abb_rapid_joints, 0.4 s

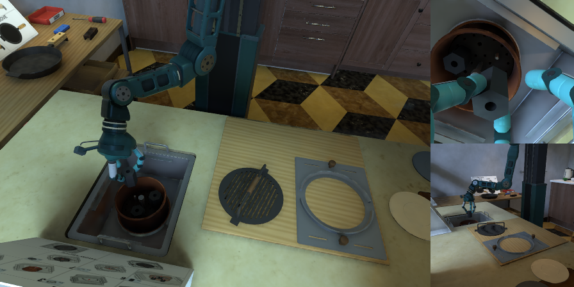R joints 29 3 92 26 -65 137, 429 -142 810, 0 1 -100, -99 -16 0, 44, tips 0 -27 152, 31 18 153, -24 14 153. Torso joints 755. Base. Camera 813 238 1465, -65 -18 -73, -32 95 5
MoveAbsJ [28.9,3.3,92.2,26.2,-64.7,137.4], vmax, fine, tool0;
g_MoveTo 44.0;
Set_thumb [0.0,-27.4,152.0];
Set_index [30.9,17.8,152.5];
Set_middle [-24.1,13.9,153.4];
Set_torso [754.6];
Set_base [0.0,0.0,0.0];

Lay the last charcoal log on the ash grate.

MoveAbsJ [29.1,4.1,85.0,27.7,-58.6,133.7], vmax, fine, tool0;
g_MoveTo 29.1;
Set_thumb [0.0,-22.8,150.4];
Set_index [31.7,18.1,152.7];
Set_middle [-18.4,11.1,151.5];
